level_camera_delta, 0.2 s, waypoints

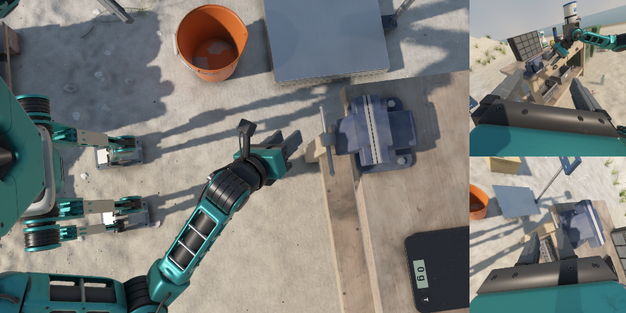R 110 837 135, 57 61 54, 77 -64 -9, 35. L -173 726 388, 74 7 -67, -63 41 -66, 94. Camera 1831, 0 99 12, 100 0 0

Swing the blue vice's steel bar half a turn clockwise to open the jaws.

R526522537486504490500 L500500500
